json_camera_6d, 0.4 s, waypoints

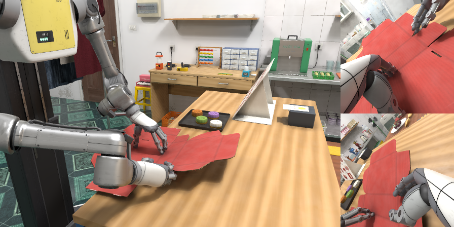R -40 163 855, 1 -3 100, 93 37 1, 37, tips 15 29 133, 24 76 135, 5 89 135, -11 81 132. L -87 138 1041, 5 94 34, -93 -8 36, 104, tips 9 10 133, 25 -113 135, 6 -110 135, -11 -113 131. Base. Camera 1366, -1 -94 -35
{"right": {"position": [-0.040, 0.163, 0.855], "rotation": [0.366, -0.930, -0.032, 0.931, 0.366, 0.007], "gripper": 0.037, "thumb": [0.015, 0.029, 0.133], "index": [0.024, 0.076, 0.135], "middle": [0.005, 0.089, 0.135], "ring": [-0.011, 0.081, 0.132]}, "left": {"position": [-0.087, 0.138, 1.041], "rotation": [-0.365, 0.335, -0.868, -0.929, -0.077, 0.361], "gripper": 0.104, "thumb": [0.009, 0.010, 0.133], "index": [0.025, -0.113, 0.135], "middle": [0.006, -0.110, 0.135], "ring": [-0.011, -0.113, 0.131]}, "base": [0.000, 0.000, 0.000]}

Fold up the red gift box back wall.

{"right": {"position": [-0.050, 0.155, 0.865], "rotation": [0.330, -0.944, -0.008, 0.941, 0.329, -0.076], "gripper": 0.004, "thumb": [0.016, 0.049, 0.127], "index": [0.024, 0.065, 0.132], "middle": [0.006, 0.079, 0.134], "ring": [-0.011, 0.076, 0.131]}, "left": {"position": [-0.088, 0.142, 1.042], "rotation": [-0.369, 0.333, -0.868, -0.929, -0.095, 0.359], "gripper": 0.104, "thumb": [0.009, 0.010, 0.133], "index": [0.025, -0.112, 0.135], "middle": [0.008, -0.114, 0.136], "ring": [-0.011, -0.113, 0.131]}, "base": [0.000, 0.000, 0.000]}
